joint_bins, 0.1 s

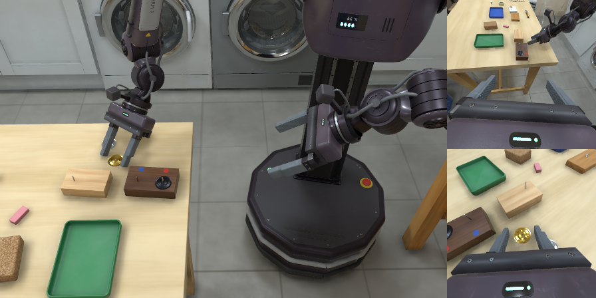R joints 133 37 134 117 42 -34 -38, 404 -544 15, 69 -28 -67, -38 -93 0, 54. L joints 62 16 -52 97 -70 -5 -116, 458 -155 182, 0 -80 -60, -100 0 0, 110. Torso joints 649. Camera 1032 -148 812, -65 -13 -75, -19 98 -1

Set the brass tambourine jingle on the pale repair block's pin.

128 127 128 129 126 127 129 76 128 128 128 128 128 128 128 255 128
